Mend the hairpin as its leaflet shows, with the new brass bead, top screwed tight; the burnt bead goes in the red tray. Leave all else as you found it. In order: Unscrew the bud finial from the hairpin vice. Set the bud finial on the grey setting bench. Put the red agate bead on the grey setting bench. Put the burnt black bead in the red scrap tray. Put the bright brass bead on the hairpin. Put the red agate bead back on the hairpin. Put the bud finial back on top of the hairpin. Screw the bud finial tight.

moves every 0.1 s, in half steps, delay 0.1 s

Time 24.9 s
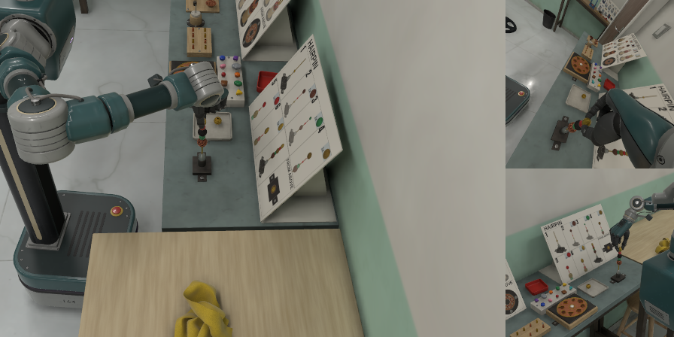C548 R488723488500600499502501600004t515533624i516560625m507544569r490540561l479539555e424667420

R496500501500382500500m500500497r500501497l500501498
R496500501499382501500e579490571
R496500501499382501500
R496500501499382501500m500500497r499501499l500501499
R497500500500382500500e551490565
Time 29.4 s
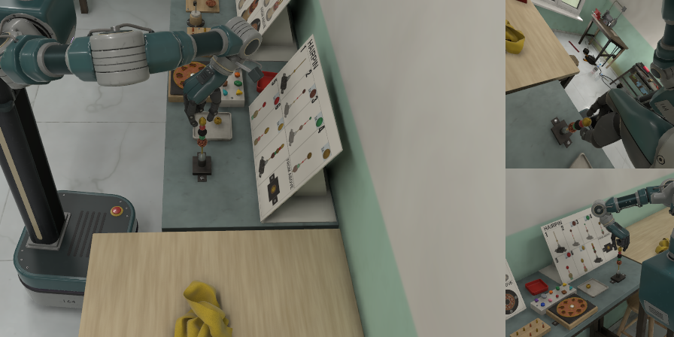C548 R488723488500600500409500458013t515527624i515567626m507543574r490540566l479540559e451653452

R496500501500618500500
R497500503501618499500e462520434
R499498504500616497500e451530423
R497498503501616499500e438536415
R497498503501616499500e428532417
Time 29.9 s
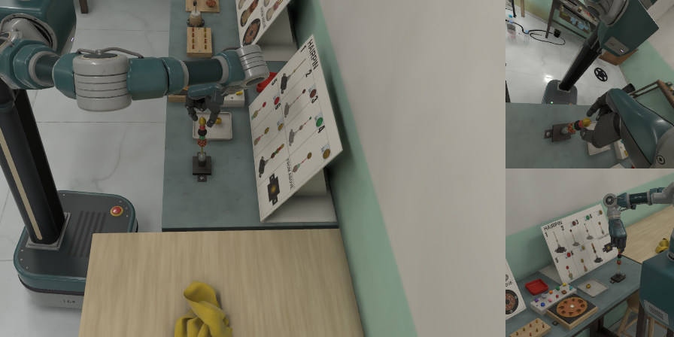C548 R488723488500600499417501555013t515527624i515567626m507544574r490540566l479539560e443658438

R499498501501618499500
R499498504500618497500e414520430
R497498503500616497500t500506500i500495500e413522439
R499498504500612497500
R499496504501596496500t500505500i500494500
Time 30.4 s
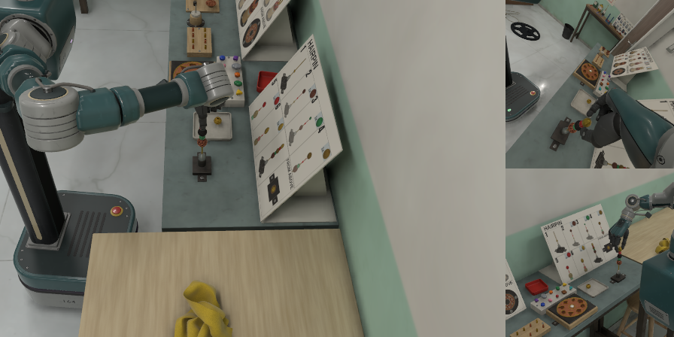C548 R488723488499600499502501600011t515528625i515566626m507544574r490540566l479539560e424664421

R497498506501556496500i500494500
R497498506500520497500t501500500i501494500
Rt501506498i501495498
Rt502514496i502489496m500500497r500500498l500500498
Rt503522493i503484494r500500497
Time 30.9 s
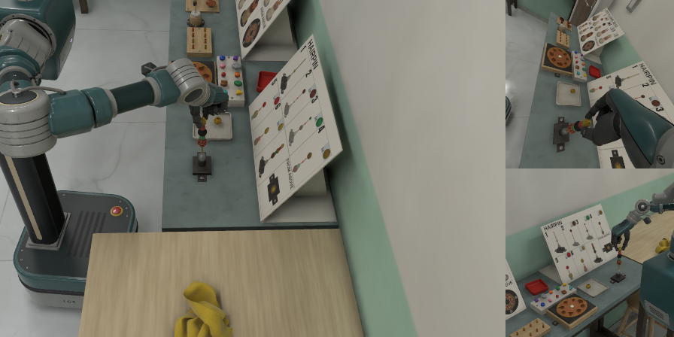C548 R489723488500600500545500589007t514530625i516559626m506544575r490540566l479539560e416662417

R497498503499470499500t503522493i503483494m500500497r500500497l501500497e516522499
R497500503499430499500i503483493m500500497r500500497
R497500503499400501500i502482493m500500497r500500497l501501497
R497500503499388501500m500500497r500500497
R497500503501382501500m500500497r500500497l500500498
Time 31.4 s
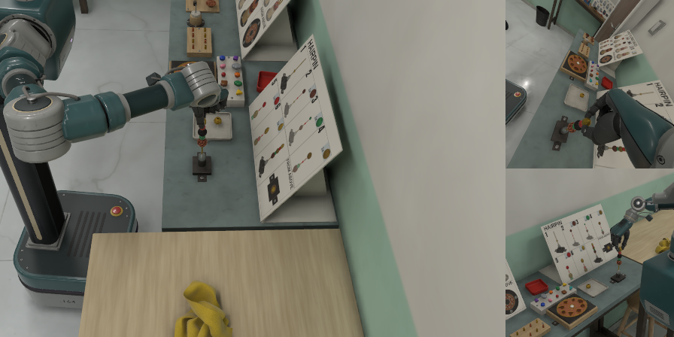C548 R488723488500600499508501600004t514533624i517559626m507544570r490540562l479539556e423666419

R499500501501382501500m500500497r500501497l500500498
R499500501499382501500e584498569
R499500501497382500500m500500497r500501498l500501498e574486574
R499500501499382501500
R499500501499382501500
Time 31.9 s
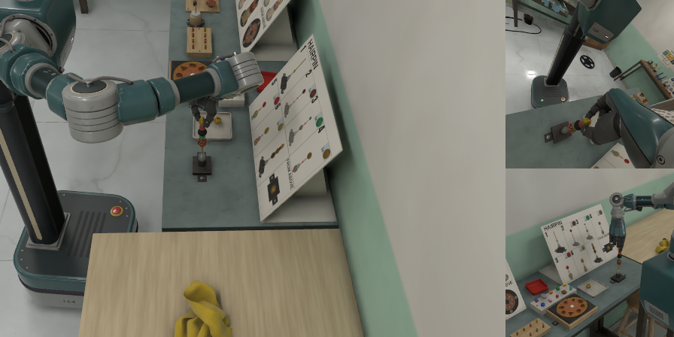C548 R488723488501600500420500560004t515533624i516560626m507544565r490541558l479540553e443666434

R499500501497380500500t501519493m500501498r499501499l500501499e541474566
R499500501497380500500e527454563
R500498503496382499500e514442558
R500498503499382499500r500502499e503446544
R500498500499382499500e492448530
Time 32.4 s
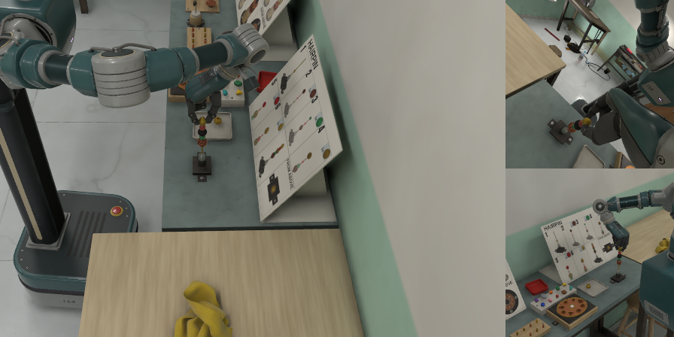C548 R488723488500600501407500463004t516533624i516560626m507545563r490542556l478541551e452659449

R500498500499380499500
R501498501497380497500e479474493
R501498501499382499500
R500498503499382499500
R500498503499382499500e456496443
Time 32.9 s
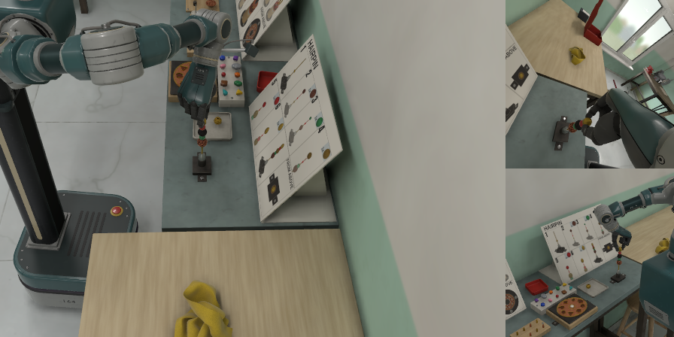C548 R488723488500600500483500401004t514534624i515560626m507545563r490543556l478542551e448650450

R501498504500382497500
R501498504499382499500t502518494i503480492
R500498503500382500500
R500496503500382500500
R499496504499384499500
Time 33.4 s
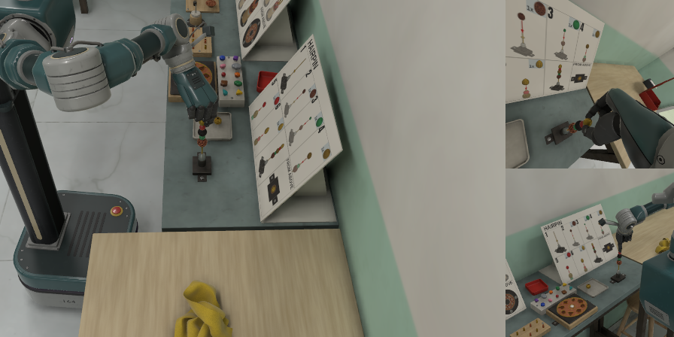C548 R488723488499600500575500434004t513533624i515560626m507545562r490543556l478542551e434653433

R499498504500386497500
R497498503501392499500
R499496501501400499500e436546456
R500496503500408500500t503516495i503484494
R500496503501438499500t501507498i501493498
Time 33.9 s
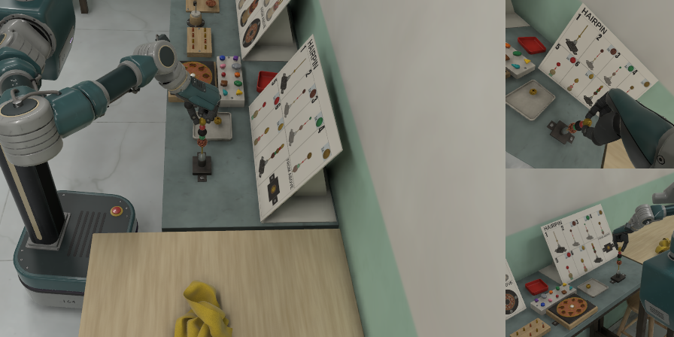C548 R488723488499600500597501523005t513533624i516559625m507545562r490543556l478542551e416666416

R500494503501478499500t499500500i500501500
R497494503501526499500t499500500
R497496503500562500500t499500500i500502500e518500507
R497500503501586501500t500499500i500502500
R500500503501602501500t500496500i499505500m500500501
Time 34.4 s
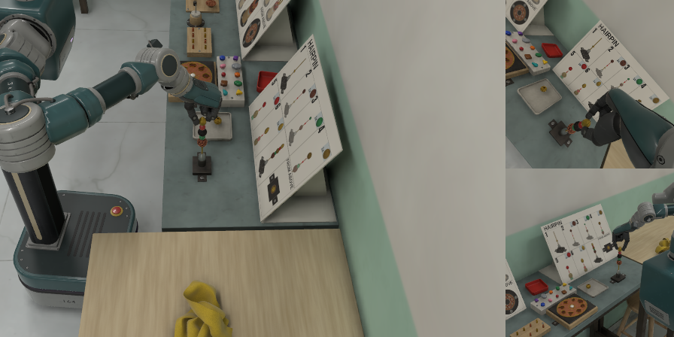C548 R488722488501600500595500531008t513530625i516561626m507545562r490543556l478542551e415668415

R500500503500610500500t501496500i499505500m500500502r500499502l501498503
R499500504500616500500m500499507r500498506l500498505
R497502503499618501500t501500500m500499504r500498504l500499504
R497500500499620501500t501500500m499499507r500498506l500500502e586460586
R497502500499618501500r500499505l500500502e573462588
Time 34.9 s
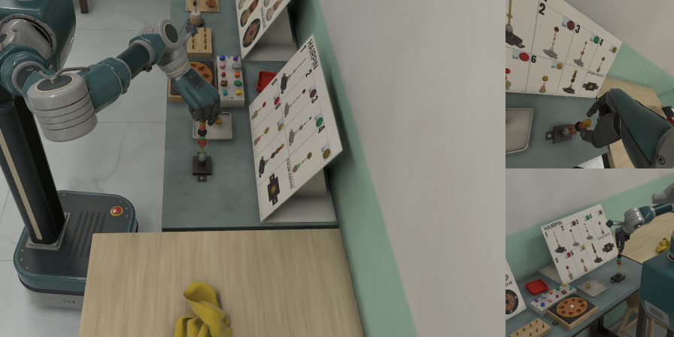C548 R489722488501600501582500443014t514526625i515567626m507544568r490541560l478540555e433660428

R496502501499618501500m500500505e559456590
R496500501500620503500r500500502e547462583
R496498501500620503500m500500502l501500502e537466576
R494500500500620503500e530480560
R496500501499618501500
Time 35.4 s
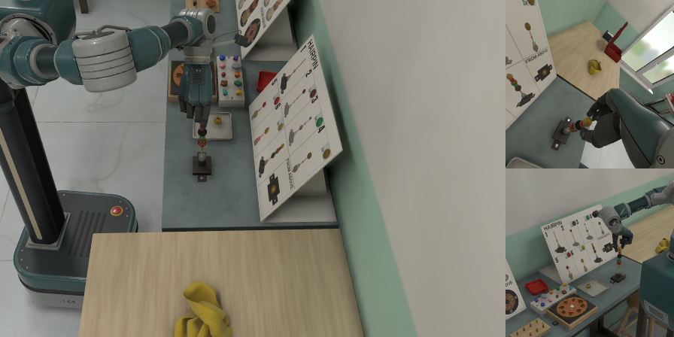C548 R489722488501600501494501400014t515527625i515567626m507543574r490540566l478539558e447650448

R496500501499618501500l500500501
R496500501500616500500e514520506
R496500501501616501500
R496498501500616500500
R496498501500618500500
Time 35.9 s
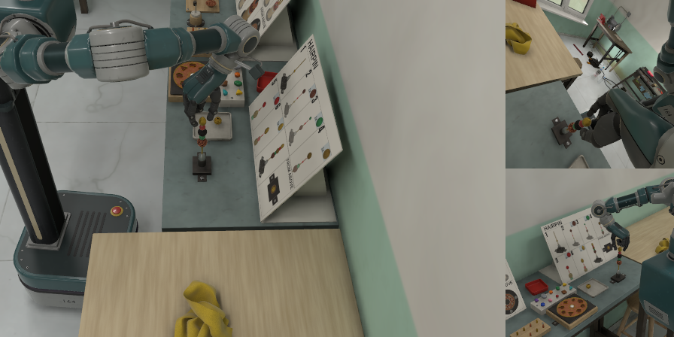C548 R488722488501600500412500453013t515527625i515567626m506543574r490540566l479539559e451652453

R496500501500618500500
R497500503501618499500e467522437
R499500501501616499500e455534421
R497500503501616499500e444546410
R496498501501618499500
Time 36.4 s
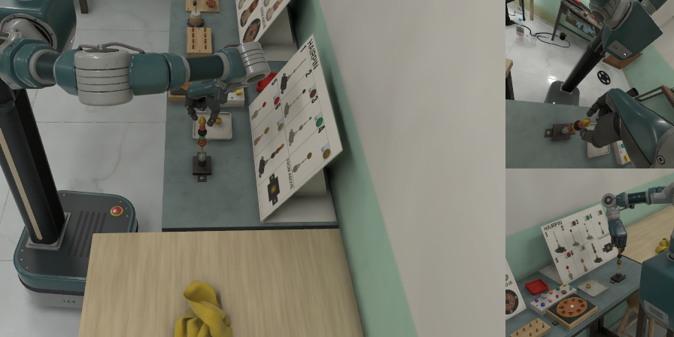C548 R488722488500600499413501550013t515527625i515567626m506543574r490540566l479539559e444657440

R497498503500618497500e419528419
R499498504500618497500
R499500504500616497500t500505500i500495500e415528435
R499496504500612497500t501507500i501494500
R499496504501604496500t500506500i501494500
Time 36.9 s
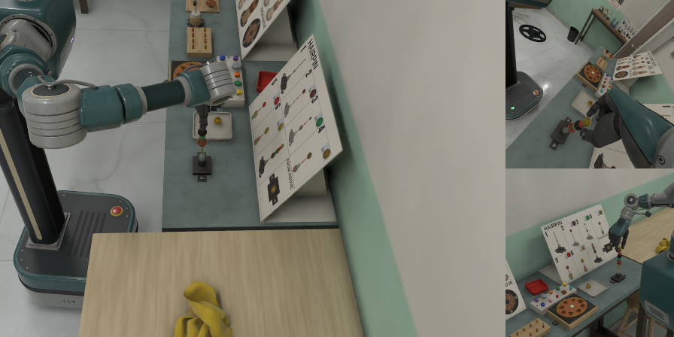C548 R488722488499600499497501600012t515527625i515566626m506543574r490540566l479539559e425663422

R497496506501570496500t500506500i501494500
R497498506t500504499i500496499
Rt502511496i501490496m500500498r500500499l500500499
Rt503519493i502485494m500500497r500500497l500500497
Rt503521492i503483493m500500497l501500497
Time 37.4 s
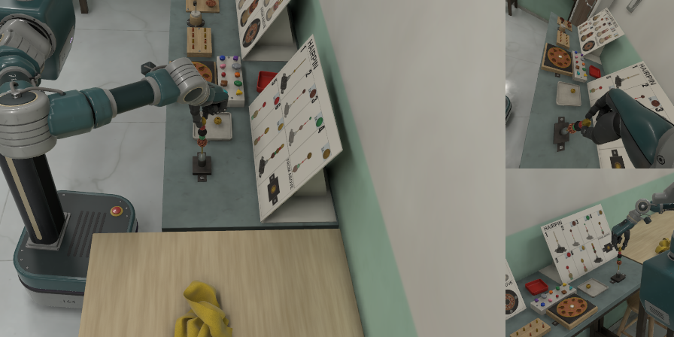C548 R488722488500600500545500589005t514531625i516560625m506543574r490540566l479539559e416662417

R497498503500480500500t503518494i503486495m500500497r500500497e509518497
R497498503500442500500t502516495i502488496m500500497r500500497l501501498
R497500503499406501500t502514496i501489497m500500497l500500498
R497500503500386500500t502513496i501490496m500500497r500500497l500500498
R497500503500382500500t502512496m500500497l500500498
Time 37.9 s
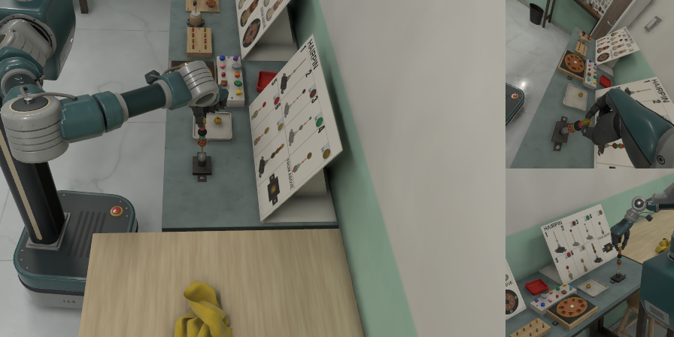C548 R488722488500600499512501599004t515533624i516560625m506544569r490540561l479540555e422666419

R497500503500382500500i502490497m500500497r500501497l500501498
R497500503499382501500i501490497m500500497l500501498
R497500503499380501500i501491497m500500497e579492574
R499500501499380501500t500511497m500501498r499501499l500501499
R499500501497382500500l500501499
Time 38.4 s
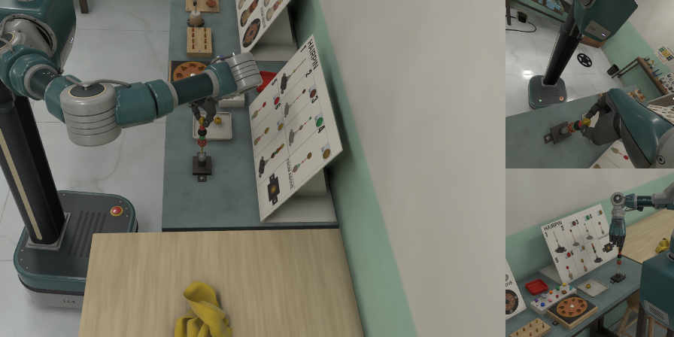C548 R488722488500600501422500563004t516532624i516560625m507544564r490541557l478541552e442667433

R499500501497382500500r500501499e544478566
R499500501497382500500r500501499e530454566
R499498501496380499500e517440561
R499498501496380499500e503436552
R499500501497380500500e494448534
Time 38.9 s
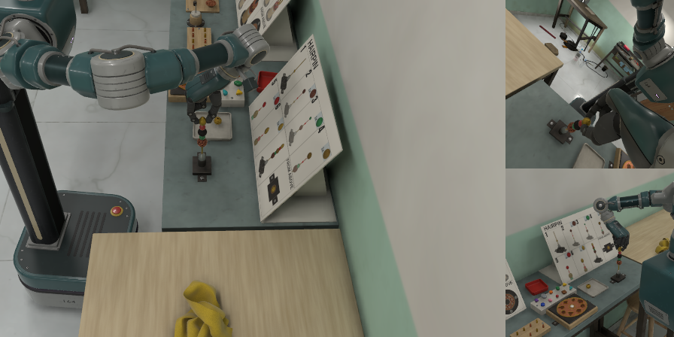C548 R488722488500600501406500467005t516533624i515561625m507545563r490542556l478542551e452659448

R500500503499382499500
R500498503499382499500
R500498503499382499500e475484474
R500498503497380497500
R500498503500380497500t499509497i502489497r500501500
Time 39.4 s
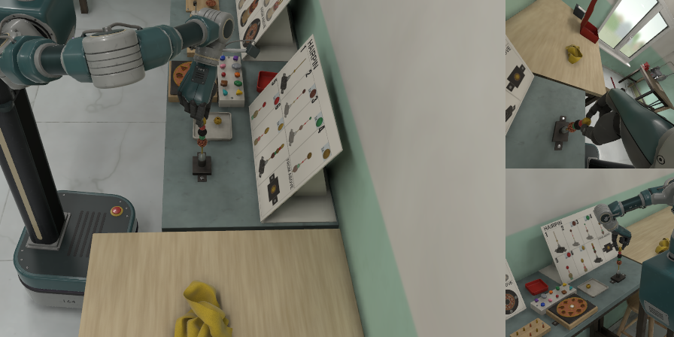C548 R488722488499600500478500402004t516534624i515562625m507545563r490542556l478542551e448651450

R500498503500382497500e447502434
R500498503499382499500
R499498504499382499500
R499498504500382500500
R497498503500384500500t502509498i501492498
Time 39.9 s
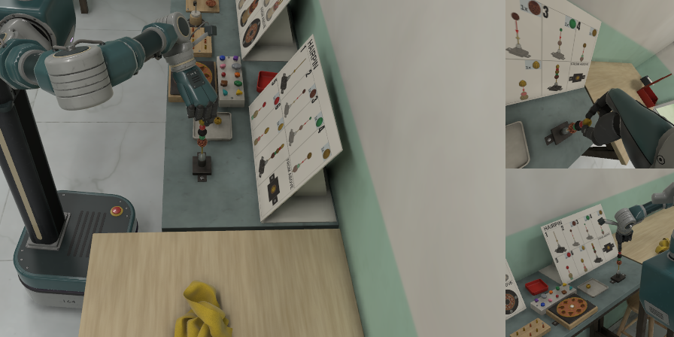C548 R488722488500600500572500431005t514533624i516560625m507545563r490543556l478542551e435653433

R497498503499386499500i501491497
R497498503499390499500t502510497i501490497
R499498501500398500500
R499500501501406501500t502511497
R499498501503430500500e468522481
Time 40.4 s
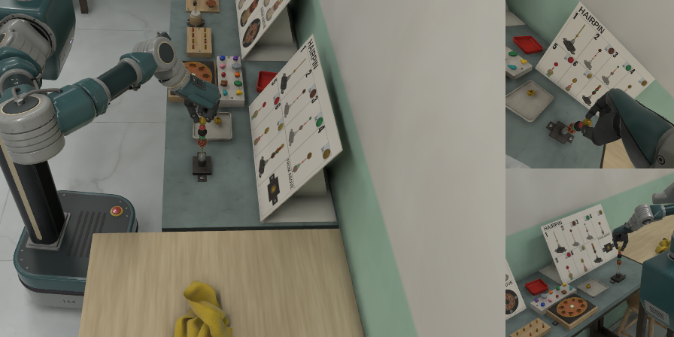C548 R488722488500600499598500520005t514533624i516560625m507545563r490543556l478542551e417666416

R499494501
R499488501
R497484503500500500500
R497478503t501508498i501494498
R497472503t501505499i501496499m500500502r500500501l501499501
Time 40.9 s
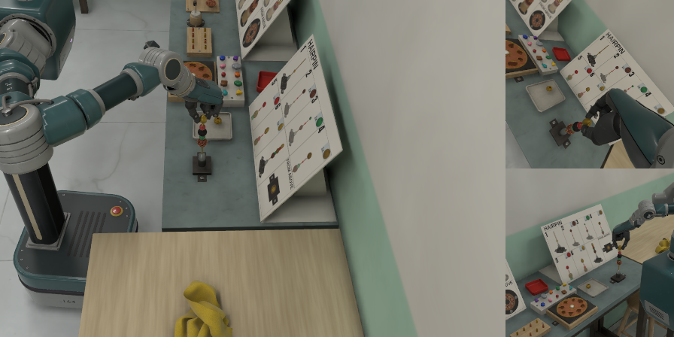C548 R488720488501600500587500549005t515533624i516560625m507545563r490543556l478542551e413669414

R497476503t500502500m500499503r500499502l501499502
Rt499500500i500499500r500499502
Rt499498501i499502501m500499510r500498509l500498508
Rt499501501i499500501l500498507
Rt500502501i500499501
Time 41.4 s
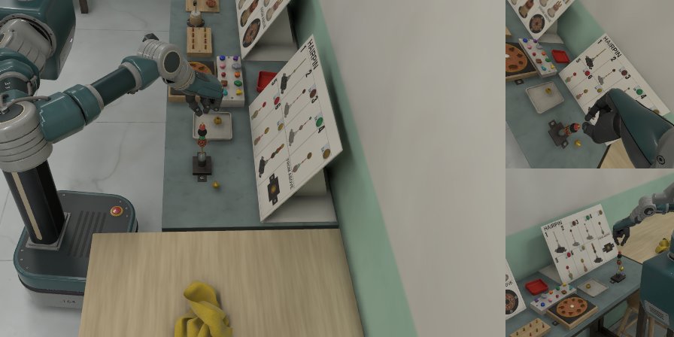C548 R488716488501600500587500549000t515538623i516556624m507543568r490541560l479540555e412668414

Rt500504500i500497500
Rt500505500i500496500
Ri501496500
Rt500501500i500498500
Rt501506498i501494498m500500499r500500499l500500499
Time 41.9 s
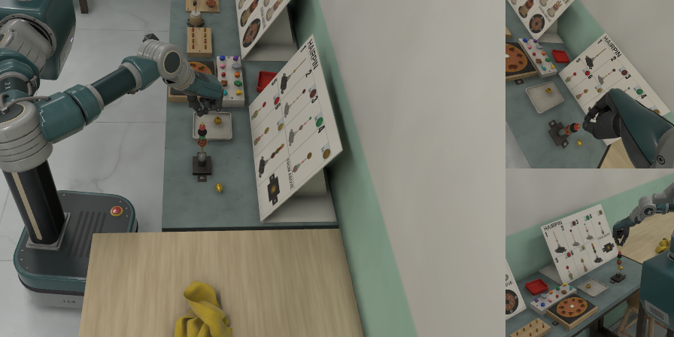C548 R488716488500600500587500549000t515541625i516554626m507543575r490540566l479539560e412668414

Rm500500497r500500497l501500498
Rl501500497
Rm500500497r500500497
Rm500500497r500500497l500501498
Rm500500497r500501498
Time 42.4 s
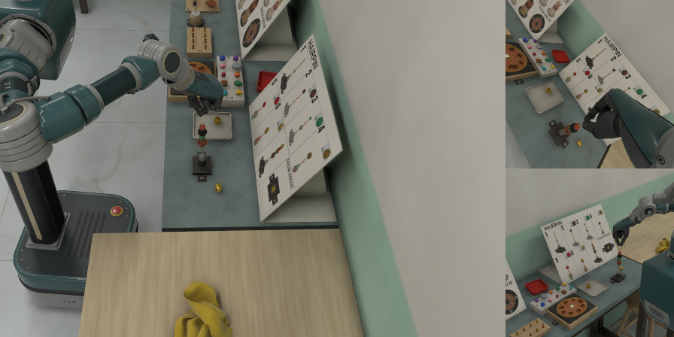C548 R488716488500600500587500549000t515542624i516553626m507543571r490540563l479539557e412668414

R499500501t500504499i501496499
R503512492506504503500t500500499i500500499m499500500
R509528478514510506500t500491500i499508500m500500503r500500502l500500502
R512544463523516506500t500483500i499515500m500500505r500498503l500499504
R514554454527518508500t500484500i499515500m500500502r500498503l500499503
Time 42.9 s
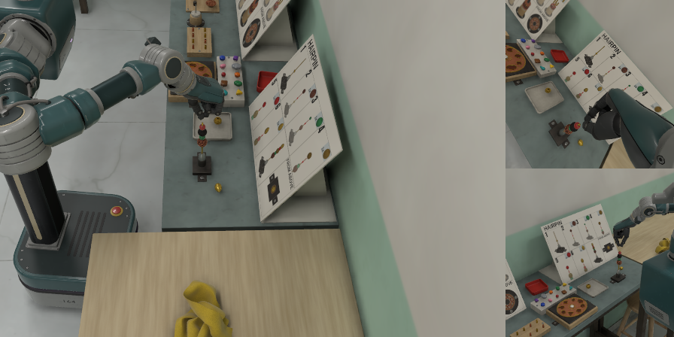C548 R489719486498600504588499547000t515540624i516555625m506543570r490541562l479540556e411670413

R515560452530520508500i499510500m500500502r500500502
R515562455530522508500m500500502l500500501
R514564456530522508500r500501501
R512566458530520508500
R512566458530520508500
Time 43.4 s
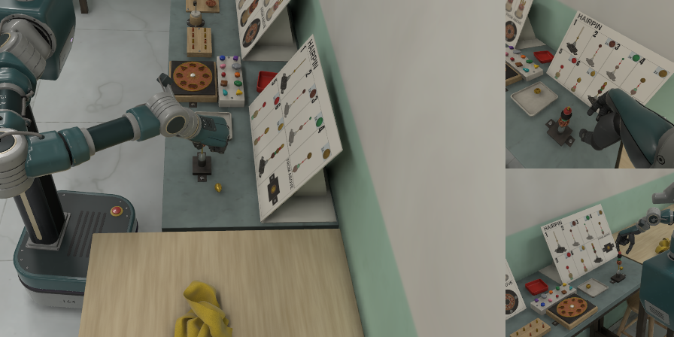C548 R493733475495596529595496530018t515524624i515570625m506543574r490540565l478539560e404681409

R512566461528520509500
R508554470523518506500
R505538482515512505500
R502524490510508502500
R503520492508506503500
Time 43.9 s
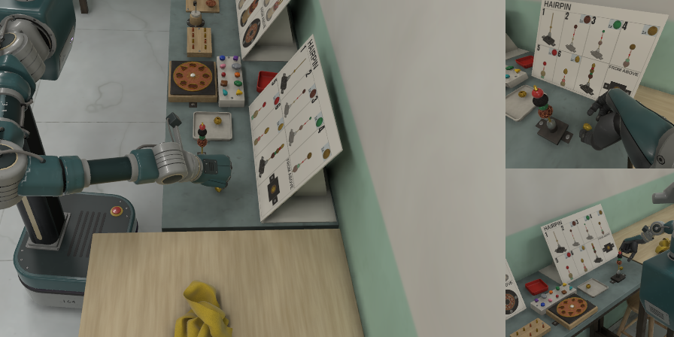C548 R496748467495587550599497515018t515524624i515570625m506543575r490540565l478539560e401686408

R503520492508508503500
R503520492510508502500
R502520493510506502500
R502518490508506503500
R500518489508506503500
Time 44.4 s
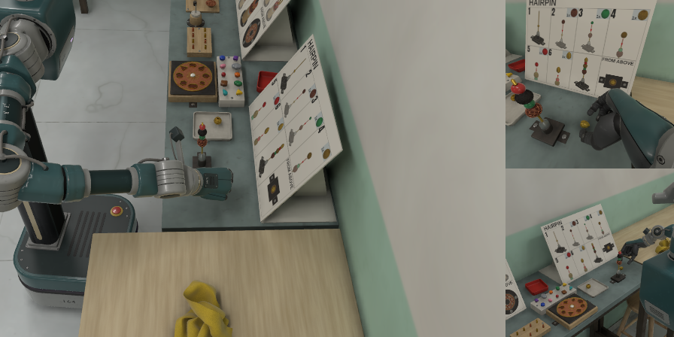C548 R497753465496582557600498508018t515524624i515570625m506543575r490540565l478539560e401689408

R500512492
R497510494504502501500e483554503
R499506499503502500500e489546503
R499504499
hold
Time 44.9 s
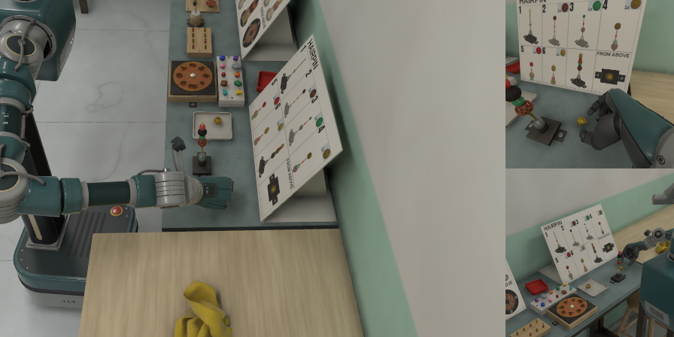C548 R498757463496579561600500505018t515524624i515570625m506543575r490540565l478539560e399699408

hold
hold
hold
R507504513500494500500t500502500i500499500e510534507
R517510523500488500500t500506499i500494499m500500498r500500499l501500498e515572516
R518520524500488500500t500501500i500499500m500500499r500500501l501500500e518594524
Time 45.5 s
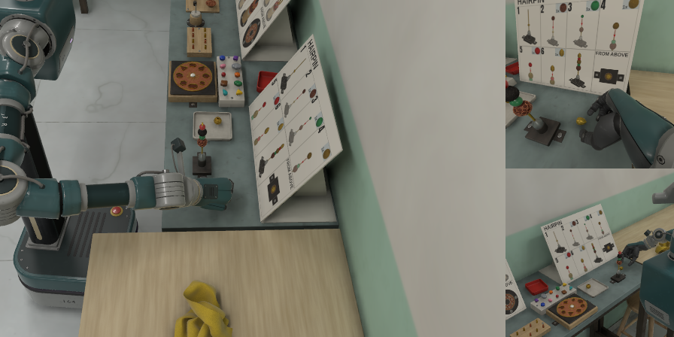C548 R498756463497579561600500506018t515524624i515570625m506543575r490540565l478539560e399702408

R511520520t500504499i500496499m500500499r500500499l500500499e508570520
R500520520500498500500t500498501i500502501m500500501r500500501l500500501
R495518518
R497516514
hold
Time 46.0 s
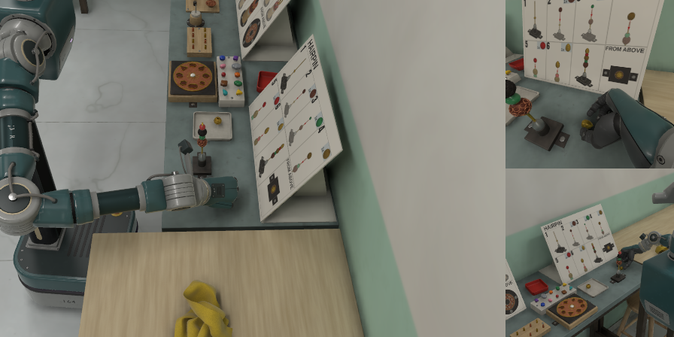C548 R501762468493579561599500512015t515526624i515569626m507543574r490540566l479539560e401716412

hold
hold
R499502501
R499504501i499499499
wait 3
R499500504499502501500t499504499i500499500
R499498504t499506500i500497501
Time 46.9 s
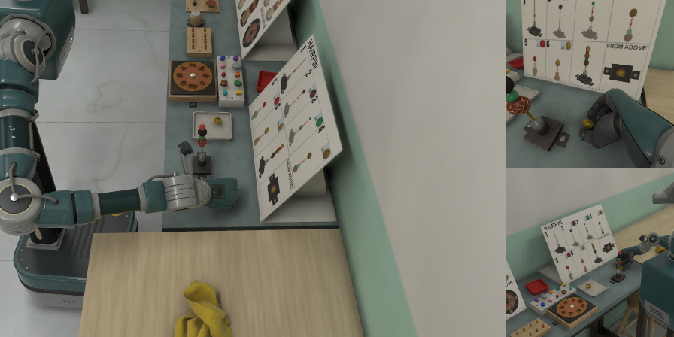C548 R501763469493579561599500512016t516525625i515568625m507543574r490540566l479539560e402717413

Ri500496500
Rt499504500i500495500
R497500503t500505500i501494500
Rt500505500i501495500
hold
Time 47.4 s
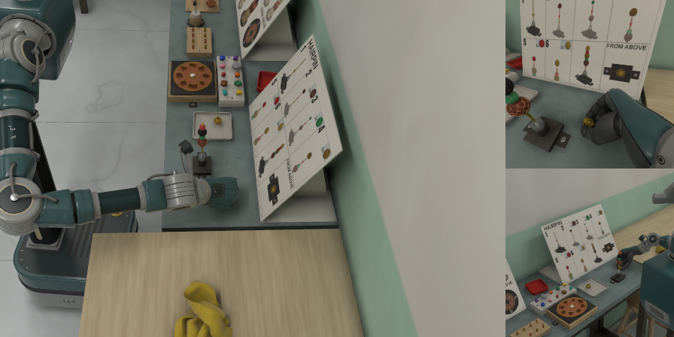C548 R501763469493579561599501511006t515532625i516563626m507543574r490540566l479539560e402716413

Rt500503499i500495499
Rt500507497i501491497m500500498r500500498l500500498
Rt500510496i501489496m500500497r500500497l501500497
Rt500509497i501491497m500500497
Rt500506499i501496499m500500497r500500497l501500497
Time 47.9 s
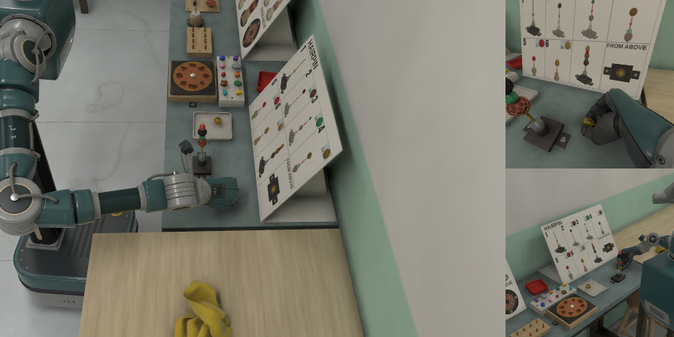C548 R501763469493579561599501511004t516533624i516560625m507543572r491540564l479539558e402716413

Rt500505499i501497499m500500497r500500497
R499486501m500500497
R500466503r499501498l500501499
R504452504496502501500t500504499i500495499
R510458507486506503500
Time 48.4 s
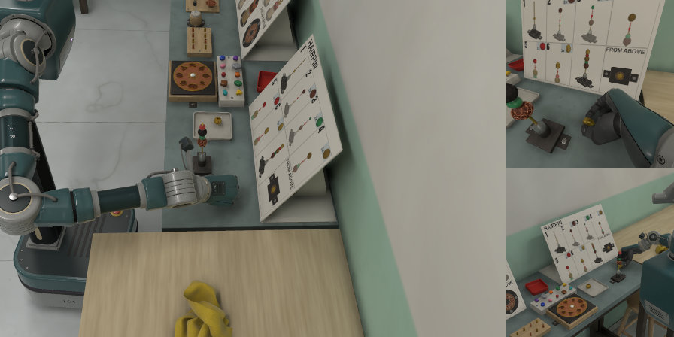C548 R501759469493579561599501511005t515533624i516562625m507544568r490541560l479540555e402715412

R515470510474510505500
R518482510467512506500
R521488510463512508500t500505499
R524494510463512508500t500504499
R525494512463514508500t500505498i501494498
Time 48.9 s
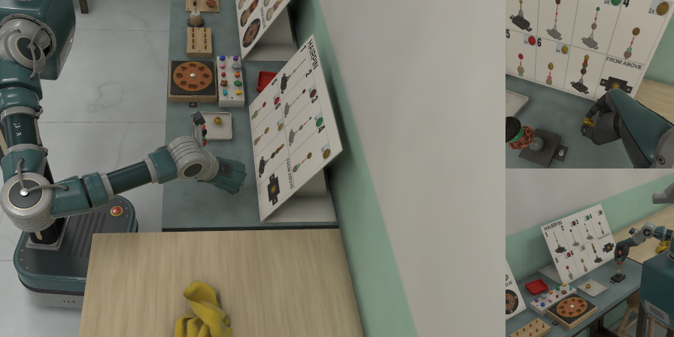C548 R505754470492591541600508501005t515533624i515562626m507543568r490541560l479540555e408713413

R525496512462514506500t500506498i501493498m500501499r500501499l500501499
R524494510460514508500t500507498i501492498m500501498
R521496510460514508500t500509498m500500497r500501498l500501498
R520496509460514508500t501510497i502491497m500500497r500501498
R515496507462512506500i502490497r500501498l500500498
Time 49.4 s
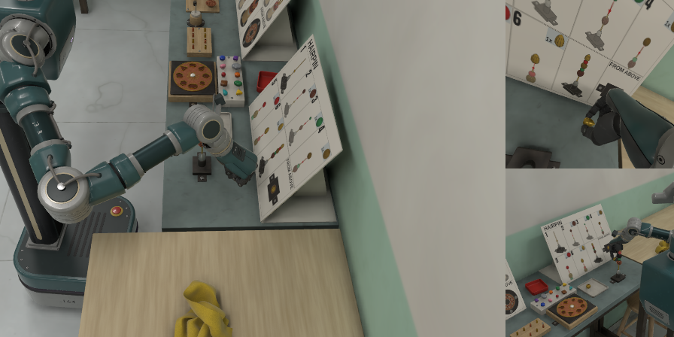C548 R512754471489599510598512485004t515533624i515561626m507544565r490542558l478541553e424716420

R511496506463512508500m500501498r500501498
R508498503462514509500t501508498i501492497
R504500501462514509500t501507499i501493498
R500500500460514508500t500506499i500494498m500500501r500500501
R496500499462512506500t500505499i500495499l501500501e542476529
